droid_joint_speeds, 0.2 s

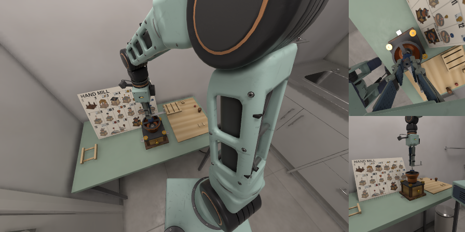R joints -26 16 12 106 -4 59 -55, 388 267 239, 0 0 -100, 100 8 0, 19. Torso joints 379. Base. Camera -3 135 691, 64 0 -77, 0 -100 0

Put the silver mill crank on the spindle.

[-0.03, 0.05, -0.01, 0.00, -0.05, -0.02, 0.05, 1.00, 0.000, 0.000, 0.000, 0.00]
